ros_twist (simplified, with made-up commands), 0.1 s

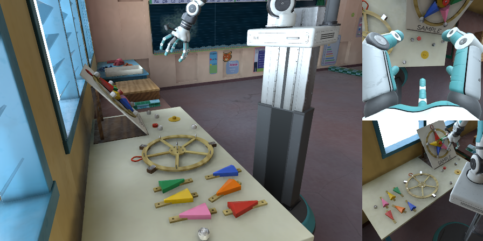R 388 -433 466, 29 -39 -87, -91 -39 -13, 125, tips 0 -70 147, 67 -22 147, 41 57 147, -41 57 147, -67 -22 147. Base. Camera 1231 657 610, -58 -72 -37, -77 64 -5

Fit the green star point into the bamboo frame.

twist: {linear: {x: 0.211, y: 0.173, z: 0.025}, angular: {x: 0.27, y: 0.18, z: 0.41}}
gripper: {position: 0.125}
thumb: {thumb_x: 0.000, thumb_y: 0.000, thumb_z: 0.000}
index: {index_x: 0.000, index_y: 0.000, index_z: 0.000}
middle: {middle_x: 0.000, middle_y: 0.000, middle_z: 0.000}
ring: {ring_x: 0.000, ring_y: 0.000, ring_z: 0.000}
little: {little_x: 0.000, little_y: 0.000, little_z: 0.000}
cmd_vel: {linear: {x: 0.000, y: 0.000}, angular: {z: 0.00}}
